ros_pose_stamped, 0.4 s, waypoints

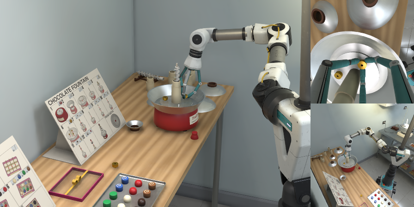R 256 -698 127, 20 -2 -98, -43 90 -11, 20, tips 0 -15 198, 14 6 198, -15 10 199. Base. Camera 830 1404 1078, -18 -89 -42, -98 20 0
pose: {position: {x: 0.2556, y: -0.6983, z: 0.1267}, orientation: {x: -0.227, y: 0.969, z: -0.032, w: 0.097}}
gripper: {position: 0.0195}
thumb: {thumb_x: 0.0000, thumb_y: -0.0151, thumb_z: 0.1981}
index: {index_x: 0.0141, index_y: 0.0061, index_z: 0.1985}
middle: {middle_x: -0.0148, middle_y: 0.0104, middle_z: 0.1988}
base: {forward: 0.0000, left: 0.0000, turn_left: 0.000}

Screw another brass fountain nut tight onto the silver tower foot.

pose: {position: {x: 0.2570, y: -0.6981, z: 0.1272}, orientation: {x: -0.531, y: 0.841, z: 0.003, w: 0.104}}
gripper: {position: 0.0215}
thumb: {thumb_x: 0.0000, thumb_y: -0.0157, thumb_z: 0.1976}
index: {index_x: 0.0141, index_y: 0.0060, index_z: 0.1985}
middle: {middle_x: -0.0153, middle_y: 0.0114, middle_z: 0.1988}
base: {forward: -0.0001, left: -0.0002, turn_left: 0.000}
